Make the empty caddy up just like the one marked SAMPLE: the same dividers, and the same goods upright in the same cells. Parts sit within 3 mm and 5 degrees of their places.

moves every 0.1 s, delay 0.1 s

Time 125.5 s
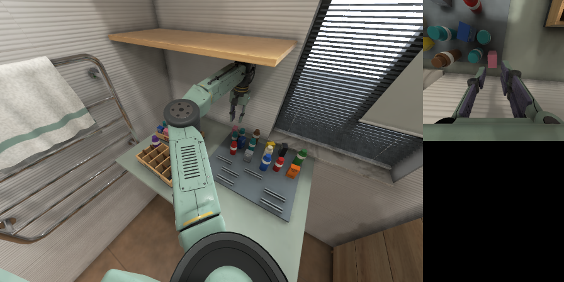C544 R534604403500600500411500546030e481558331

R500500500500500500500
hold
R500500500
hold
R500506499
R500513498
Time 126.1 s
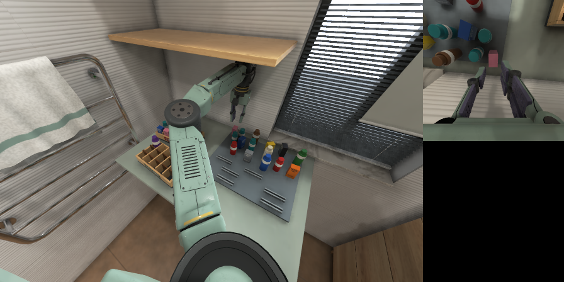C544 R534604403500600500411500546030e482558331

R500521499
R500523500
R499522500
R499517500500500499485e496505500
R500509500e498502500
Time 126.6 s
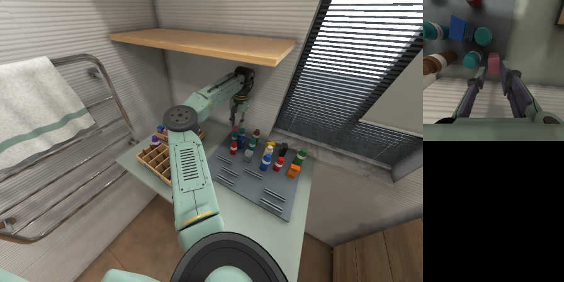C544 R534615402500600500411500546030e479564331

R500504500
hold
hold
R500494500
R500485500
